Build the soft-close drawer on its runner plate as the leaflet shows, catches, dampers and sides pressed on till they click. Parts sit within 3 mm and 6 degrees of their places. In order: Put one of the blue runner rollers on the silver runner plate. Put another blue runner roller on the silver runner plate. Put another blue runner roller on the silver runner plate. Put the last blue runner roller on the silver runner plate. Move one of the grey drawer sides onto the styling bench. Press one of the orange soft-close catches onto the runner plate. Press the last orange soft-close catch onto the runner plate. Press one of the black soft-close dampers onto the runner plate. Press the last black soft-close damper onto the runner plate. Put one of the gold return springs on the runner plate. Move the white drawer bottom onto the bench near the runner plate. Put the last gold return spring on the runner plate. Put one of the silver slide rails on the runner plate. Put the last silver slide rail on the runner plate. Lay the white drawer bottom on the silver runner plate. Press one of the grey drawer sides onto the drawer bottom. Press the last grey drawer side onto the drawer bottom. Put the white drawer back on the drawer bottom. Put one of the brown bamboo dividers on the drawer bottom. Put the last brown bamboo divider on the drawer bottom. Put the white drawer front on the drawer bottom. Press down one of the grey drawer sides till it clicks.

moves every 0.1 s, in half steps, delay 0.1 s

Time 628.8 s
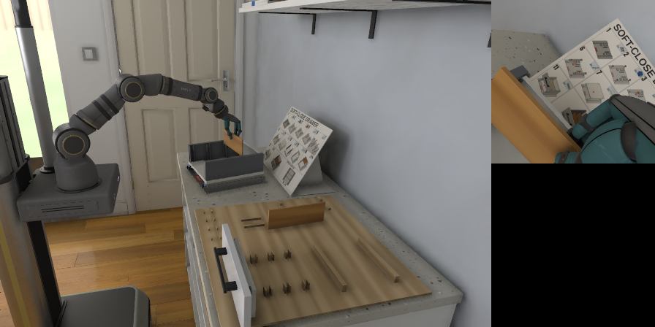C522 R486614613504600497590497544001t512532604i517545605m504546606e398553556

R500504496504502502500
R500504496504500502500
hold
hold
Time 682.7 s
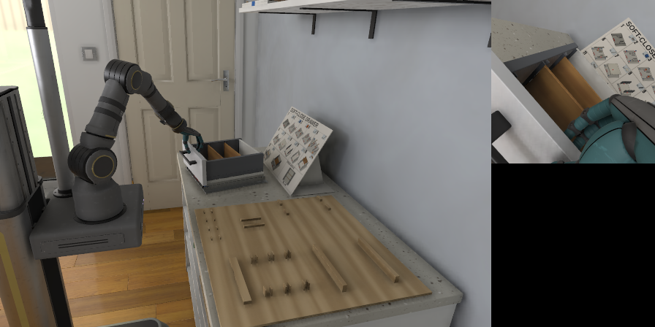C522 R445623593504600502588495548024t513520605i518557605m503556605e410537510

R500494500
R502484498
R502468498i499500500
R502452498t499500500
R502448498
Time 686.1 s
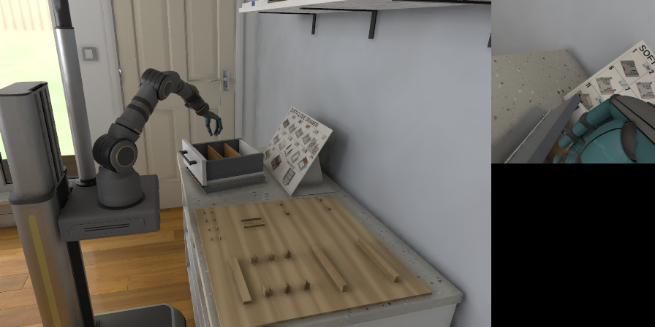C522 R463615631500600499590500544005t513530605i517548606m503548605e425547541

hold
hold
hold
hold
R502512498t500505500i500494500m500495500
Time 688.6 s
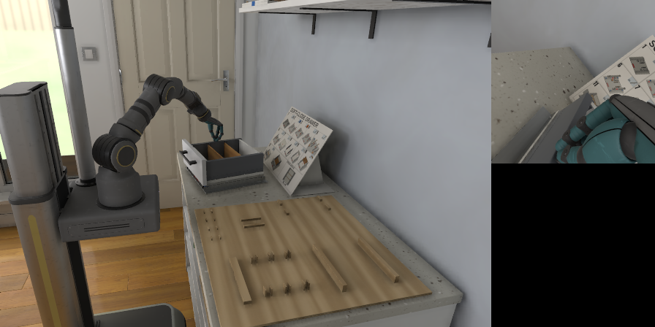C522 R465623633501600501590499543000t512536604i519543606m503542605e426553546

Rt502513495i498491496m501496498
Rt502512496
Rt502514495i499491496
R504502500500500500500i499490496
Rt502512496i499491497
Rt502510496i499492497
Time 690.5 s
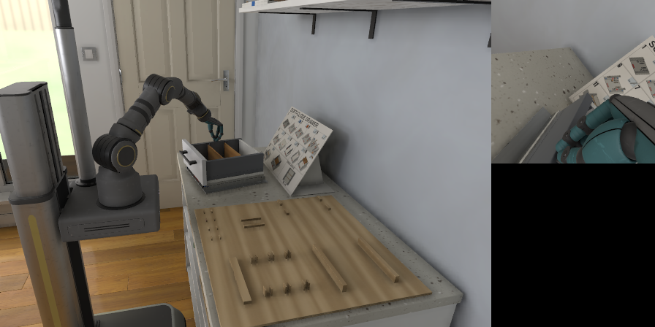C522 R465623633501600501590499543000t512536604i518542605m504542605e426552546

R502472498t501493501i501509502m499512502
R500442496t501474501i501526502m499527502
R491412493t502470501i502532500m500530501
R474394487t501472500i499524499m500520499
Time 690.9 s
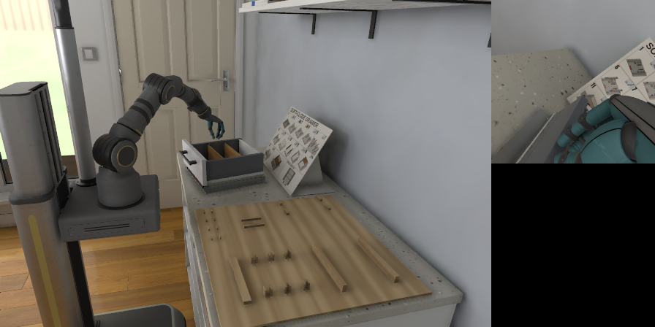C522 R465618633500600500590500543019t512525605i519556607m503557607e426552545

R453388477t500484499i498514498m501513498
R434390465
R417400457
R408410454
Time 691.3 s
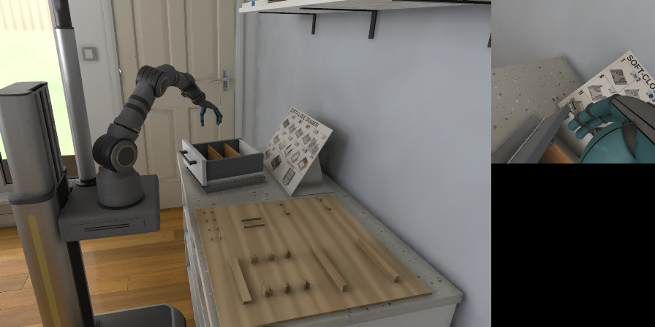C522 R458602630500600501590500543059t513504605i518575606m504575605e422545540

R408422454
R423438460
R451462473
R476480485
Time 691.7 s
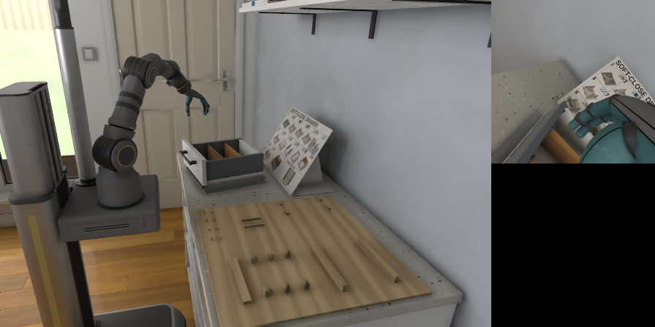C522 R444590623500600501590499543060t513503605i518576605m504576605e415537532

hold
hold
hold
hold
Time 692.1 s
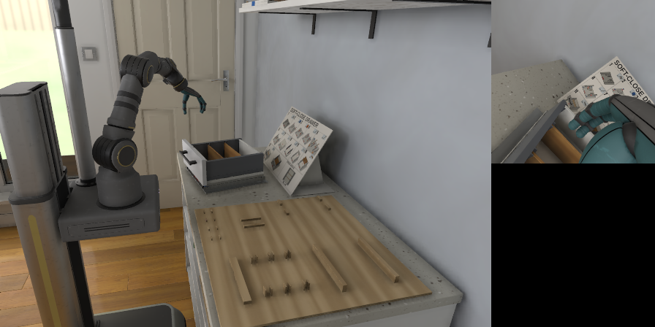C522 R442589622500600500590500543060t513503605i518576605m504576605e414536530

hold
hold
hold
hold
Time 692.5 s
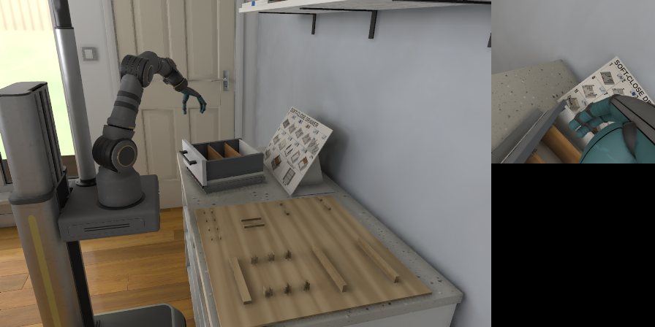C522 R442589622500600500590500543060t513503605i518576605m504576605e414536530

hold
hold
hold
hold
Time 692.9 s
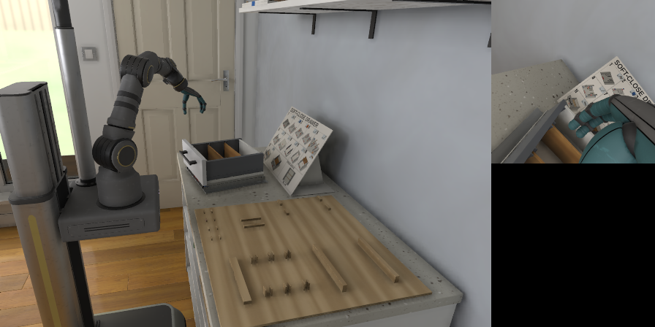C522 R442589622500600500590500543060t513503605i518576605m504576605e414536530

done
